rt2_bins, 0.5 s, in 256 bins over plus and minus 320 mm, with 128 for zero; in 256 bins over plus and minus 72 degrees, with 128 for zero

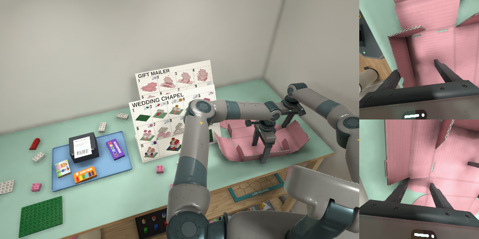R 824 -162 17, 4 11 -99, -29 95 9, 74. L 635 -51 18, -5 -1 -100, 96 27 -6, 103. Base. Camera -167 222 987, 71 10 -70, 13 -99 -1

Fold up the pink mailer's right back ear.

0 128 129 133 130 129 128 111 128 128 128 128 128 128 48 128 128 128
